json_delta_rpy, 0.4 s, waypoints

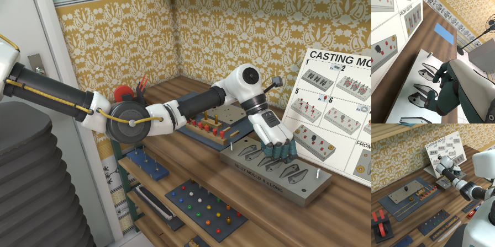R 490 -590 49, 0 -1 -100, -29 -96 1, 11, tips 18 28 107, 18 62 107, 7 44 67, -10 41 59, -22 41 54. Base. Camera -100 -854 522, 63 61 -48, 65 -75 -10

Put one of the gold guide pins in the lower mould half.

{"arm": {"position": {"x": -0.3, "y": 0.1, "z": 17.8}, "grip": 0.09, "thumb": {"thumb_x": 0.0, "thumb_y": 2.0, "thumb_z": 0.1}, "index": {"index_x": -1.0, "index_y": 1.0, "index_z": 0.0}, "middle": {"middle_x": -1.0, "middle_y": -0.9, "middle_z": 7.1}, "ring": {"ring_x": 0.0, "ring_y": -0.1, "ring_z": 3.6}, "little": {"little_x": 0.8, "little_y": -1.2, "little_z": 5.1}}, "base": {"forward": 0.1, "left": 0.0, "turn_left": 0.0}}
